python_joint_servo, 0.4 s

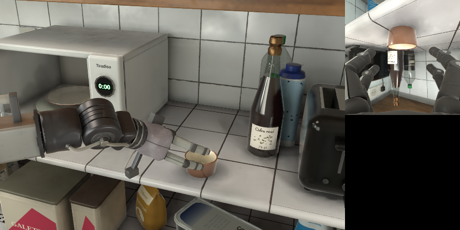R joints -16 49 54 27 -36 -122, 783 283 83, 71 48 -52, -56 83 0, 97, tips 19 -56 147, 18 56 147, -18 56 147, -18 -56 147. Torso joints 691. Camera 678 -406 478, 10 91 -41, 99 -11 1
arm.servo_j([-0.286, 0.049, 0.054, 0.465, -0.622, -2.127])
arm.gripper.move(0.097)
arm.move_thumb(0.019, -0.056, 0.147)
arm.move_index(0.018, 0.056, 0.147)
arm.move_middle(-0.018, 0.056, 0.147)
arm.move_ring(-0.018, -0.056, 0.147)
torso.move(0.691)

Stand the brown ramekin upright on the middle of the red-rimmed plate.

arm.servo_j([-0.286, 0.048, 0.053, 0.482, -0.609, -2.142])
arm.move_thumb(0.019, -0.057, 0.147)
arm.move_index(0.018, 0.057, 0.147)
arm.move_middle(-0.018, 0.057, 0.147)
torso.move(0.643)
